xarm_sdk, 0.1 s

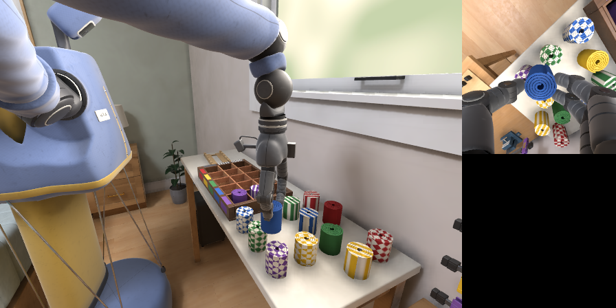R 673 -482 154, 0 -1 -100, 49 87 -1, 44, tips 0 -34 176, 15 33 178, -15 32 178. Base. Camera 530 -929 434, 11 94 -31, 99 -12 -3
arm.set_servo_cartesian([673.0, -481.8, 154.2, -179.6, 0.5, 150.8])
arm.set_gripper_position(245)
arm.move_thumb(0.0, -33.9, 176.3)
arm.move_index(15.2, 32.7, 177.7)
arm.move_middle(-15.2, 32.3, 177.7)
base.move(0.0, 0.0, 0.0)

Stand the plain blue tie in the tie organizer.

arm.set_servo_cartesian([661.0, -428.5, 153.5, -179.9, 0.1, 150.8])
arm.set_gripper_position(164)
arm.move_thumb(0.0, -21.9, 173.4)
arm.move_index(15.2, 24.2, 175.8)
arm.move_middle(-15.2, 23.8, 175.8)
base.move(0.0, -0.1, 0.0)
